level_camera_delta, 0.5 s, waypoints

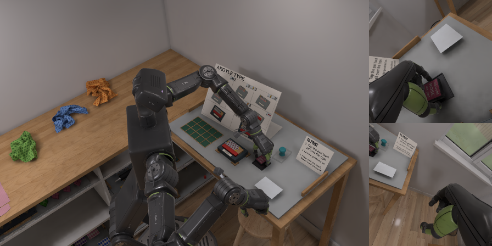R 120 1126 750, 0 100 0, 92 0 39, 26, tips 15 18 124, 15 75 126, 7 43 74, -10 40 66, -21 39 59. L 226 1400 1220, -1 100 0, -63 -1 78, 34, tips 15 -12 124, 15 -80 125, 7 -44 71, -10 -41 62, -22 -40 56. Base. Camera 1438, -7 67 73, 99 11 0

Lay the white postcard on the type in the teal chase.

R505503510500500500519t500483500i500517500m500500499r500500500l499500499 L499489502499500501499t500500500i500501500m500500502r500501503l501500503 B500501500
